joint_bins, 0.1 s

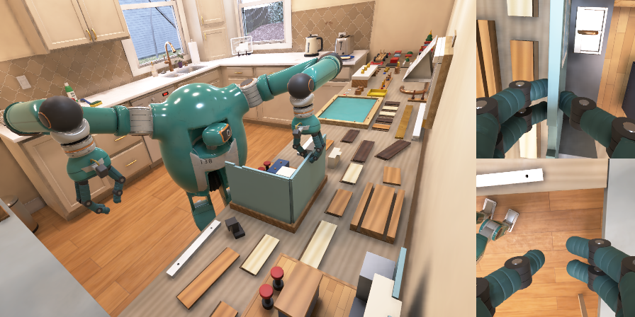R joints 120 93 -92 105 -66 96 -84, 404 -358 277, 1 1 -100, 49 -87 0, 18, tips 0 -18 146, 12 17 147, -12 17 146. L joints 102 76 -74 116 -80 91 -88, 423 239 201, 11 7 -99, -86 -49 -13, 2, tips 0 10 145, 12 -10 146, -12 -10 146. Torso joints 478. Base. Camera 987 -213 639, -81 29 -51, 41 90 -13

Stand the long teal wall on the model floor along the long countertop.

128 128 128 128 128 128 128 38 128 128 128 128 128 128 128 128 128 127 129 128 130 127 127 129 0 128 128 128 128 128 128 128 128 128 128 128 128 128
